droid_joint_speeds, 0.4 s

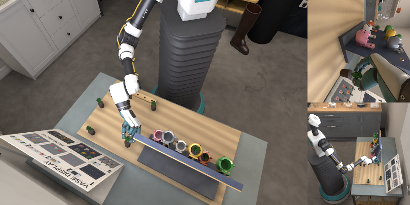R joints 6 39 88 50 -36 -78, 547 -479 113, 62 -47 -63, 60 80 -1, 21, tips 15 26 124, 24 59 126, 6 63 125, -10 41 58, -21 40 53. Torso joints 443. Base. Camera 843 -423 914, -49 11 -86, 23 97 -1

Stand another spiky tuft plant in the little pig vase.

[-0.25, 0.19, 0.68, -0.10, -0.22, 0.20, 0.94, -0.002, 0.007, -0.001, 0.000, 0.000, 0.000, 0.001, -0.002, 0.000, -0.002, 0.002, -0.003, -0.001, 0.003, -0.003, 0.000, 0.000, 0.000, 0.000]
